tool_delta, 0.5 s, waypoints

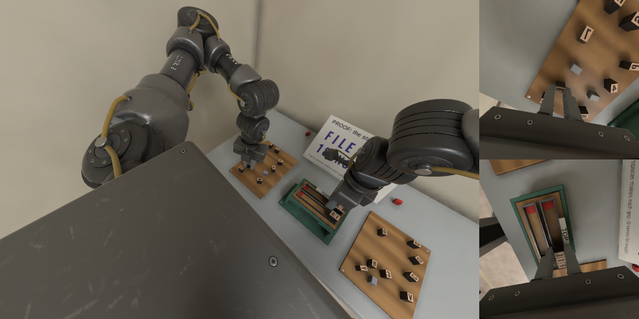R 270 445 174, 0 100 1, 72 -1 70, 21. L 37 516 353, 0 100 0, 90 0 -43, 17. Base. Camera 550, 0 81 59, 100 0 0

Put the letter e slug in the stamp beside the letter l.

R491497473 L498510458500500505483
